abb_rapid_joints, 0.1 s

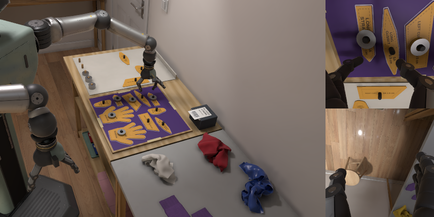R joints 138 47 -131 111 -77 28 85, 491 -301 339, 0 0 -100, 50 87 0, 126, tips 0 -75 145, 23 74 147, 0 74 147, -23 74 147. L joints 89 69 -115 63 -66 11 126, 478 635 78, 0 0 -100, -77 -63 0, 62, tips 0 40 145, 23 -102 129, 0 -39 146, -23 -103 129. Torso joints 793. Base. Camera 972 -829 1197, -20 75 -63, 94 33 10
T_ROB_R: MoveAbsJ [138.3,47.0,-130.8,110.8,-76.8,28.0,85.4], vmax, fine, tool0;
T_ROB_R: g_MoveTo 126.1;
T_ROB_R: Set_thumb [0.0,-75.3,145.1];
T_ROB_R: Set_index [23.0,73.6,146.7];
T_ROB_R: Set_middle [0.0,73.6,146.7];
T_ROB_R: Set_ring [-23.0,73.6,146.7];
T_ROB_L: MoveAbsJ [89.4,69.0,-115.3,62.8,-66.3,11.3,125.6], vmax, fine, tool0;
T_ROB_L: g_MoveTo 61.6;
T_ROB_L: Set_thumb [0.0,40.3,144.8];
T_ROB_L: Set_index [23.0,-102.3,129.1];
T_ROB_L: Set_middle [0.0,-39.0,146.2];
T_ROB_L: Set_ring [-23.0,-102.5,129.2];
Set_torso [792.6];
Set_base [0.0,0.0,0.0];

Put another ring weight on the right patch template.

T_ROB_R: MoveAbsJ [138.3,47.0,-130.8,110.7,-76.8,28.0,85.3], vmax, fine, tool0;
T_ROB_L: MoveAbsJ [90.8,80.4,-113.2,76.1,-68.0,5.6,126.2], vmax, fine, tool0;
T_ROB_L: g_MoveTo 62.4;
T_ROB_L: Set_thumb [0.0,40.2,144.8];
T_ROB_L: Set_index [23.0,-101.8,129.7];
T_ROB_L: Set_middle [0.0,-39.5,146.2];
T_ROB_L: Set_ring [-23.0,-102.3,129.4];
